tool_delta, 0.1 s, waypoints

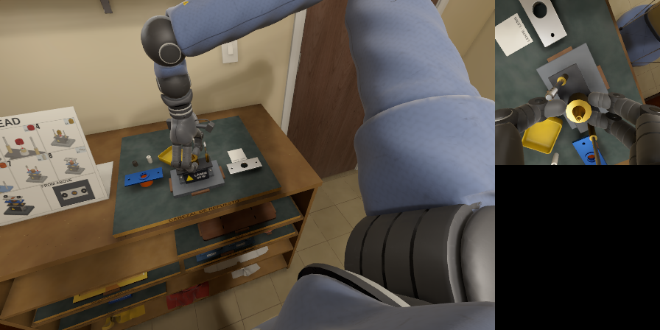R -176 485 507, 0 100 0, -19 0 -98, 30, tips 0 -28 159, 15 24 160, -15 25 161. Base. Camera 588, 0 70 71, 100 0 0

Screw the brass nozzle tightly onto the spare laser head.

R500501501501500411501t500500500i500501500m500500500 B500500500
